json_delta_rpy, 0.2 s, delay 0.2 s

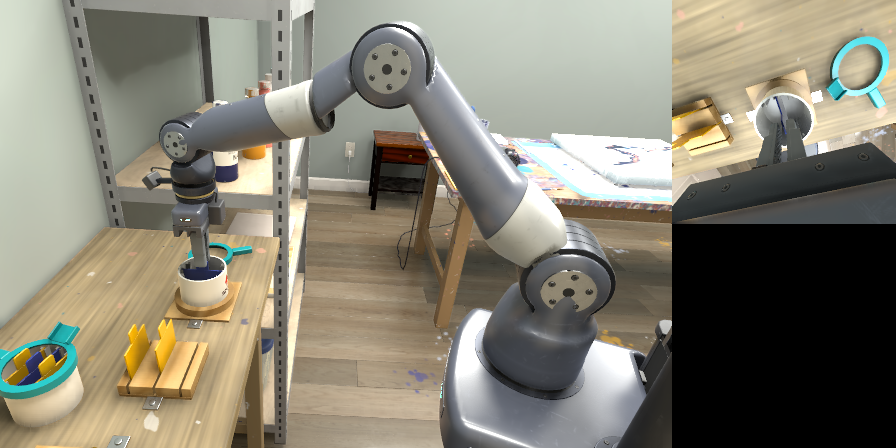R 635 56 100, 0 0 -100, 34 -94 0, 10. Camera 194 591 536, 29 -83 -47, -93 -36 6

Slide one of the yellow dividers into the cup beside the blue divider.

{"arm": {"position": {"x": -8.2, "y": 27.2, "z": 11.0}, "rotation": {"roll": -0.1, "pitch": 0.0, "yaw": -14.7}, "grip": 0.17}}
